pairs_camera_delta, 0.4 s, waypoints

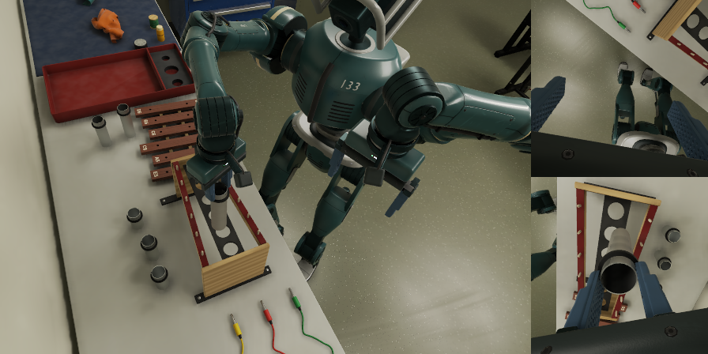R -98 23 753, -9 58 81, -65 59 -49, 35. L 169 21 638, -10 59 80, -76 -57 33, 110. Base. Camera 1029, 10 -59 -80

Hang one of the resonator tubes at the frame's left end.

R: position x=+24 y=+45 z=+16 rotation rx=-0.1 ry=+0.0 rz=+0.0 grip=-9 | L: position x=+0 y=+0 z=+0 | base forward=+0 left=+0 turn_left=+0.0
